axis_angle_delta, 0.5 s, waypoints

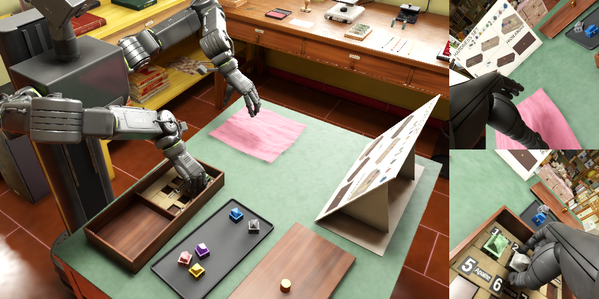R 477 11 851, -1 0 -100, 100 -4 -1, 23, tips 13 14 104, 12 64 105, 6 36 61, -8 34 53, -18 34 48. L 461 260 970, 0 0 -100, -100 0 0, 81, tips 13 10 103, 18 -89 104, 3 -90 105, -11 -90 102, -24 -88 86. Base. Camera 984 -570 1630, -44 63 -64, 82 57 0

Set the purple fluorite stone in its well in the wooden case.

right position: 3.4 -4.0 5.9; rotation: -0.04 -0.03 -1.00 7.1; gripper: 2.3; thumb: 0.0 0.0 0.0; index: 0.0 -0.1 0.0; middle: 0.0 0.0 0.0; ring: 0.0 0.0 0.2; little: 0.0 0.0 0.1
left position: 0.0 0.0 0.0
base: 0.0 0.0 0.0
